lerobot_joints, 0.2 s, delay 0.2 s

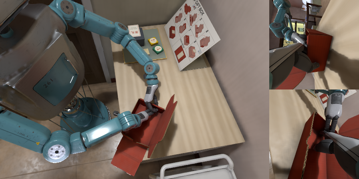R joints 58 4 -67 62 49 -57 -15, 534 38 830, 6 -17 -98, 43 89 -12, 62, tips 15 73 106, 28 145 94, 6 156 99. L joints 44 36 -50 76 98 -40 -110, 579 149 866, 65 -21 -73, 17 98 -13, 4, tips 16 -39 123, 20 -58 123, 4 -58 124. Torso joints 346. Base. Camera 596 -183 1704, -19 41 -89, 91 42 1
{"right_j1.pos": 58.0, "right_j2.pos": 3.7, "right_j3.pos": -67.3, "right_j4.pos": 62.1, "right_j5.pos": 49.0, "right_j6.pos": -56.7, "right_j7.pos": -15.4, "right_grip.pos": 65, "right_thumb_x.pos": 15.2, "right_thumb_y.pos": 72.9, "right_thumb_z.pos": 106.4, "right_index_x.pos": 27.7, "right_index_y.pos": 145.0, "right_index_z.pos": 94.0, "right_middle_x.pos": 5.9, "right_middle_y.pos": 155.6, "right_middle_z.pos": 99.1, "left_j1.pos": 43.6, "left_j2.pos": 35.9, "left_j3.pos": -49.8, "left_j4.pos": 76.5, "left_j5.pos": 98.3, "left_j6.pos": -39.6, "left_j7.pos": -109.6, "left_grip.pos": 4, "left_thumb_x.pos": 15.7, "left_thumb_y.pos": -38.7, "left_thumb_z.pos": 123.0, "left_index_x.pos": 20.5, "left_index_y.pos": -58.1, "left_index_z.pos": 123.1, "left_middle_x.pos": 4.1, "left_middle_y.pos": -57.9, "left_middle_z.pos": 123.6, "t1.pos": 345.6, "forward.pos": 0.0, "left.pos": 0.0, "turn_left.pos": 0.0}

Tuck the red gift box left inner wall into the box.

{"right_j1.pos": 54.9, "right_j2.pos": 14.2, "right_j3.pos": -65.8, "right_j4.pos": 73.8, "right_j5.pos": 52.5, "right_j6.pos": -52.1, "right_j7.pos": -16.5, "right_grip.pos": 66, "right_thumb_x.pos": 14.7, "right_thumb_y.pos": 71.2, "right_thumb_z.pos": 108.0, "right_index_x.pos": 25.6, "right_index_y.pos": 144.2, "right_index_z.pos": 95.9, "right_middle_x.pos": 3.8, "right_middle_y.pos": 154.0, "right_middle_z.pos": 100.6, "left_j1.pos": 42.3, "left_j2.pos": 33.7, "left_j3.pos": -49.2, "left_j4.pos": 72.9, "left_j5.pos": 99.6, "left_j6.pos": -39.4, "left_j7.pos": -113.9, "left_grip.pos": 0, "left_thumb_x.pos": 19.1, "left_thumb_y.pos": -62.6, "left_thumb_z.pos": 112.6, "left_index_x.pos": 20.4, "left_index_y.pos": -48.5, "left_index_z.pos": 120.3, "left_middle_x.pos": 5.0, "left_middle_y.pos": -49.3, "left_middle_z.pos": 120.7, "t1.pos": 346.1, "forward.pos": 0.1, "left.pos": 0.1, "turn_left.pos": 0.0}
